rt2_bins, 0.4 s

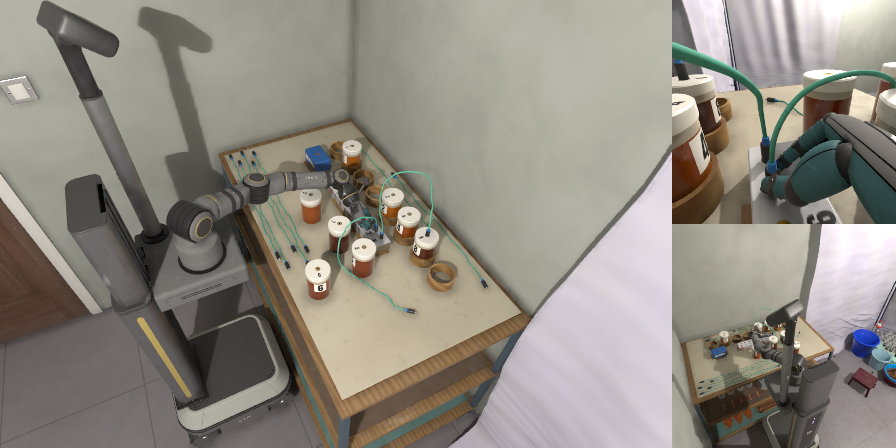R 650 -72 68, 58 -47 -67, -57 -82 8, 2, tips 14 28 105, 13 47 106, 5 38 53. Base. Camera 72 -942 1187, 30 61 -73, 90 -43 0

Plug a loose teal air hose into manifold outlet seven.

0 125 131 131 128 128 128 234 126 99 141 122 157 144 128 128 128 128 128 128
